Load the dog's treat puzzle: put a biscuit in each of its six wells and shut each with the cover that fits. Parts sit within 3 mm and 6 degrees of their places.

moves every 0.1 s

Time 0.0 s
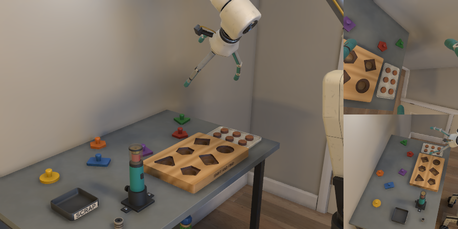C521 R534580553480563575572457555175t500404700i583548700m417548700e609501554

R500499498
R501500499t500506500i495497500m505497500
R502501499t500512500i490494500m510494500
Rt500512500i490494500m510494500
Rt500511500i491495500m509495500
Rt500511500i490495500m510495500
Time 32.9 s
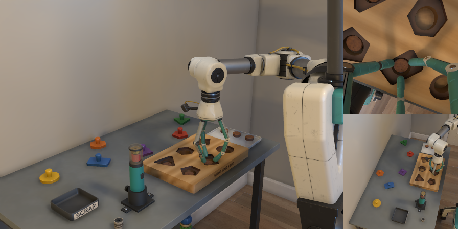C521 R535655540500600500570500571033t500479699i521513699m480511699e609587589

Rt500494501
Rt500494501m497502500
R500498498t500493501m497503500
R500490498t500492501m496503500
R501482500500501500500m496503501
R510482512500504500500t500493502m498501501
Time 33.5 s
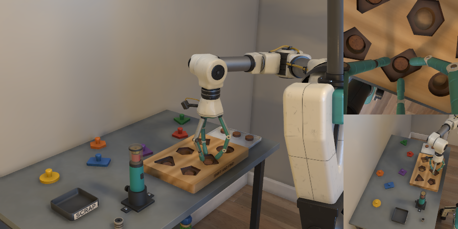C521 R535651541500600500571500571043t500471700i522513699m476514699e609586589

R522488525500507500500t500501500m501499500e540489502
R533494538500511500500t500504500
R538497544500514500500
R540499547500516500500
R540499548500517500500
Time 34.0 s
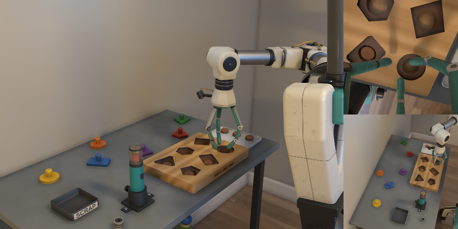C521 R549650557500600500582500557039t500474700i522513699m477513699e629582589

R540498548500517500500
R541498548500518499500
R541499548501518499500
R540499548501518500500
R539499547501517500500
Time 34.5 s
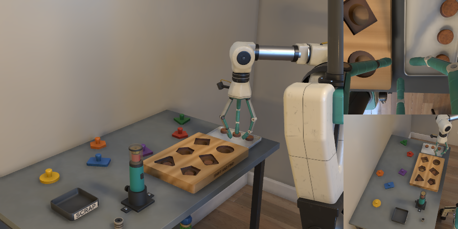C521 R566649578500600500594500534039t500474700i522513699m477513699e653579583

R539499545500515500500
R535499540500513500500
R529499534501510500500
R521503524501508500500
R513506515501505499500
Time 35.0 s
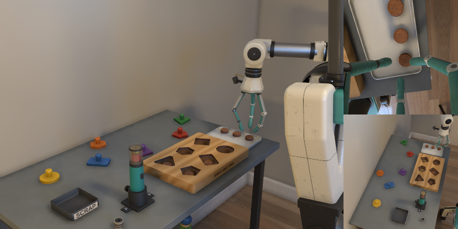C521 R579650594499600500598501518039t500474700i522513699m477513699e666576576

R507506507
hold
hold
hold
hold
R500507499
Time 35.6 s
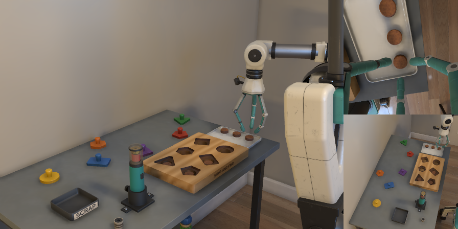C521 R580652595500600500599500517039t500474700i522513699m477513699e667576576

R500516498
R500522498
R500520498
R500512499
hold
